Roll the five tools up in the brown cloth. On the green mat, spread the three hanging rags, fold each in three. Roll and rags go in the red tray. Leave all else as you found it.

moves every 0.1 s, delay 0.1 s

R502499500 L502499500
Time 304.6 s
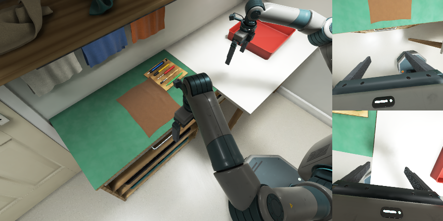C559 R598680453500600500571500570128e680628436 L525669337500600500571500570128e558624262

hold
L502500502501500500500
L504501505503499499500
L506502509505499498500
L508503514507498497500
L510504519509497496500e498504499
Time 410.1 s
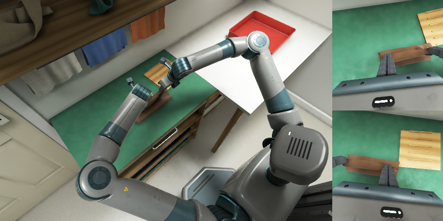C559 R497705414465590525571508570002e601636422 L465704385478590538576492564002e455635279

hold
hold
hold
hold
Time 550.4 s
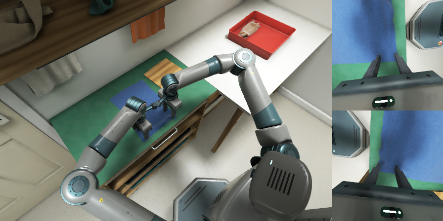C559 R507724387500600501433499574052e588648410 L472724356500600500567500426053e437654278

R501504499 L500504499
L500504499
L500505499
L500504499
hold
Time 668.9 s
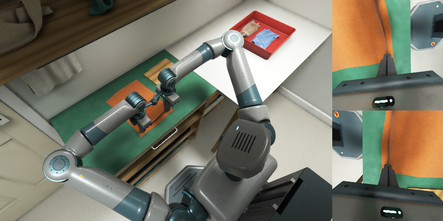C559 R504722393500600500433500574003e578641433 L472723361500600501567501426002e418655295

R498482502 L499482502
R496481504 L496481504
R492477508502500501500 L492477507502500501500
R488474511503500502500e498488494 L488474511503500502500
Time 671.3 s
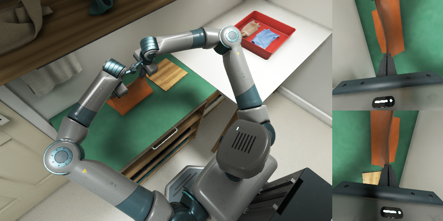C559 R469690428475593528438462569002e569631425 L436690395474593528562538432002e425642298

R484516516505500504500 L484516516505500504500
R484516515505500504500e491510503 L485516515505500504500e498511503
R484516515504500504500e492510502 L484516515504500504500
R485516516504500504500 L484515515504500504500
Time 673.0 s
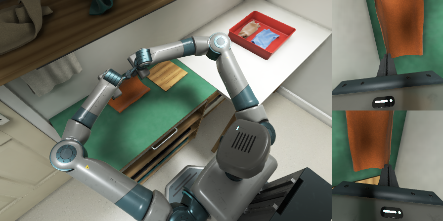C559 R454704443464585540443447563003e562641427 L421704410464585539557553437002e423652302

R490498510 L492498508501500499500
R490498510 L492498507
R495500505497500498500 L496500502498500497500
R501502498495500496500 L502502497495500495500
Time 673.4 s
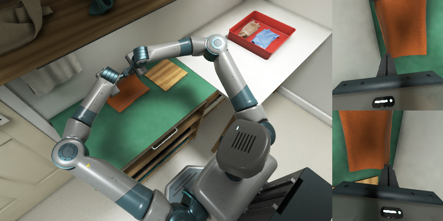C559 R450704446465585539443447563003e559642426 L419704413465585539557553437002e423653304

R508504490492500493500 L508504491492500493500
R513505486491500492500e492502497 L513505486491500492500
R515505484490500491500e493501497 L515505483490500491500
R516505483490500491500 L516505483490500491500
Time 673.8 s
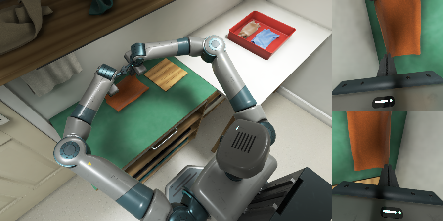C559 R452706445471590532440456567002e557643426 L420706411471590532561544434002e424654306

R515505482490500491500 L515504483489500491500
R515505483490500491500 L515505484490500491500
R515505484491500491500 L514505484490500492500
R514505485491500492500 L514505484491500492500e504501507
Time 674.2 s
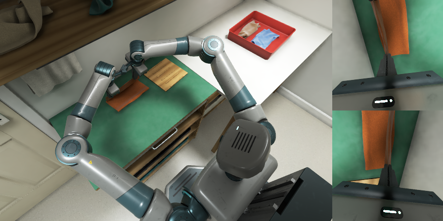C559 R457708439480596521436471571002e555644425 L425708405481596521564528429002e425654307

R514505485492500493500 L514504485492500493500
R514505485492500493500 L513504485492500493500
R514505485492500493500 L513504486492500493500
R513505486493500493500 L513505486492500493500
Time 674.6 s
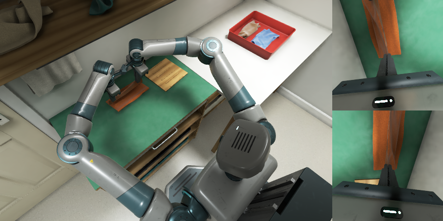C559 R461710434489599512434484573002e554645425 L430710400490599512566516427002e426654309

R509506490494500494500 L510506489494500494500
R506507493495500496500e492506498 L506508493495500496500
R503508497496500497500 L503509496496500497500
R502509498497500497500 L501509499497500498500
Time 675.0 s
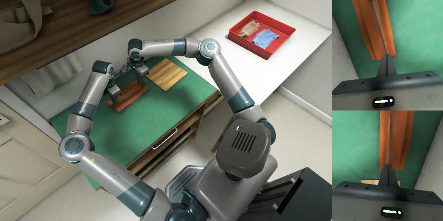C559 R465712430496600504433495574002e552647425 L433712397497600504567505426002e426656310

R501509500 L500509500498500498500
R500509500498500498500 L500508500498500498500
R500508500 L500508500
R499507501 L500507501
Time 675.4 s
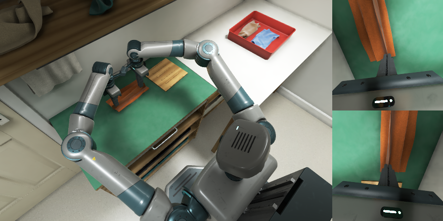C559 R465716430499600501433499574002e551649425 L433715397500600501567501426002e426658312

R499507501 L499507501
R499507501 L499507501
R499507501 L499507501
R498506502 L499506502
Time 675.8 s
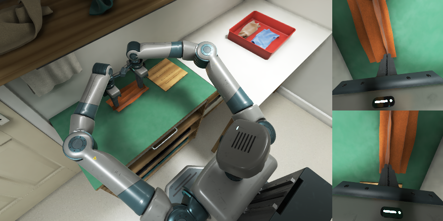C559 R464718431500600500433500574002e550651425 L433718397500600500567500426002e427660313

R498505503 L498505503
R498504503 L497504503
R498504503 L497504503
R497504503 L497504502
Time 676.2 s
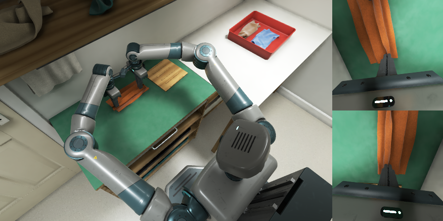C559 R463721432500600500433500574003e549653425 L432720398500600500567500426002e427661314

R497504503 L498504503
R497503503 L497504503
R497502503 L497503503
R497502503 L497502503
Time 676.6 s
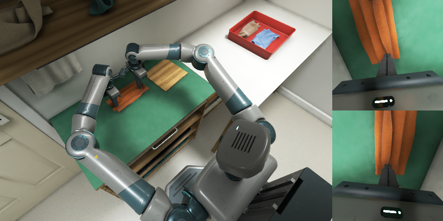C559 R462722433500600500433500574003e547654424 L431722400500600500567500426002e427662315

R497501503 L497502503
R498501503 L498502503
hold
hold
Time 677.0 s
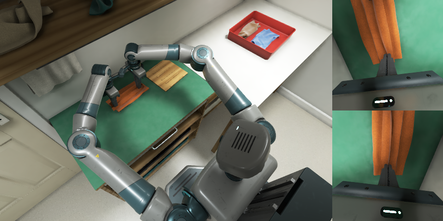C559 R461723434500600500433500574003e546655424 L429723401501600500567500426002e428663316

hold
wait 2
R500496500501500501500 L500496500501500501500
R500492501 L499492501502500501500
R499486502502500502500 L499486501503500502500e501491500
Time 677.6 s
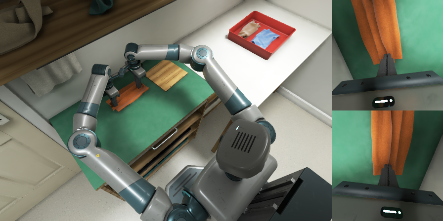C559 R461723435500600500433500574003e546655424 L429723401500600500567500426002e428663316

R498483502503500502500 L498483502503500503500
R498480502504500503500e500487496 L498480502503500503500
R498480503504499503500 L498480503503500503500
R497479504504499504500 L497479504504500504500
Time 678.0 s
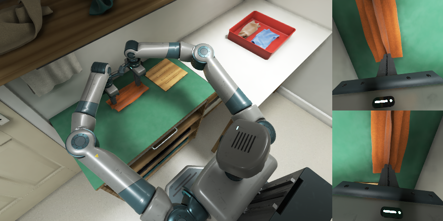C559 R460718436497600503433496574002e547652423 L428718402497600503567504426002e428659315

R496479505505500504500 L496479504505500505500
R495479506506500506500 L494479506507500506500
R493478507508500507500 L493478507508500507500
R492478508508500508500 L492478508508500507500
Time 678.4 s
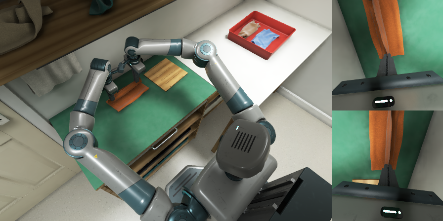C559 R458711438492599509433488573002e548647423 L427711404492599509567512426002e428655313

R492479509509500508500 L492479509509500508500
R491480510509500509500 L491480510510500508500
R490483511510500509500 L490483511510500509500e499490494
R489490512510500509500 L489490512510500509500e498495494
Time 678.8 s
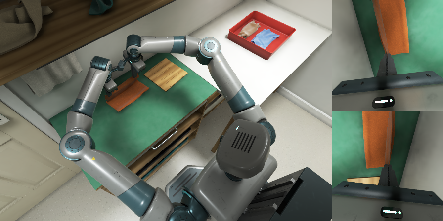C559 R455704441483597519435475571002e552644423 L424704407483597519565526428002e427652310

R489498512510500509500 L489498512510500509500
R489504512509500509500e505502504 L490504512510500508500
R491507511508500508500e503503504 L491507510509500507500
R497509503502500502500e498505501 L498509503502500502500
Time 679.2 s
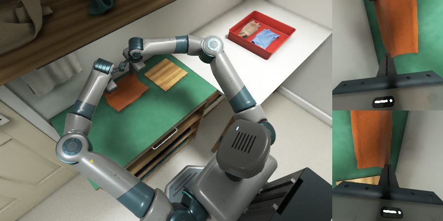C559 R451703445473592530438460568002e555642424 L420703411473592530562540432002e426651307

R505511494495500495500e490508498 L505511494495500496500
R511512488490500491500 L511512488489500491500
R514512485488500489500 L513512486487500489500
R515511484487500488500 L515511485487500488500
